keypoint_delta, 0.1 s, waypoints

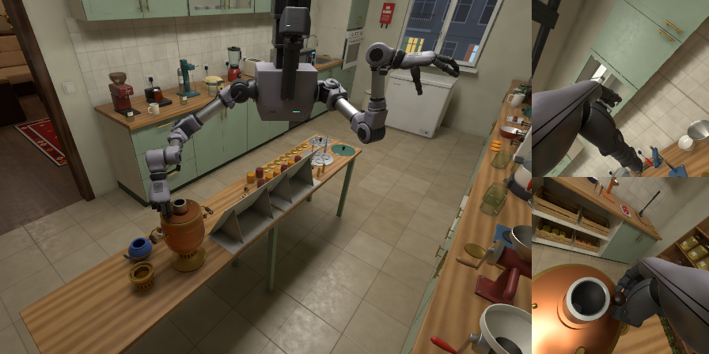R -375 787 900, 0 100 0, 29 1 -96, 22, tips 15 31 124, 22 69 125, 5 67 124, -11 40 61, -27 38 56. L 587 250 981, 69 69 -21, -56 69 45, 96, tips 15 12 123, 26 -105 124, 5 -106 125, -16 -106 122, -40 -102 103. Base. Camera 1117, 2 55 83, 100 -4 0

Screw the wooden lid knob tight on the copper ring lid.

R500499500482500495517500504t500500499i500500500m500500500l500500499 L500500500 B500500500
